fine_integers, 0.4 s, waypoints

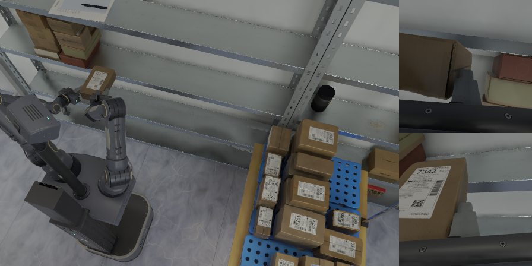R 532 77 1087, 93 14 -35, 13 -99 -5, 0. L 504 224 1089, 92 -19 -34, 17 98 -7, 0. Base. Camera -387 -708 2583, 47 12 -87, 28 -96 2
53164,7687,108694,-24823,-1205,-17202,0,50354,22411,108884,1197,19191,-1831,0,0,0,0

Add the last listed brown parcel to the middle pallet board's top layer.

52560,9174,109007,-24504,-1577,-17094,114,50400,21002,109064,1526,19103,-2146,43,903,-1399,-457
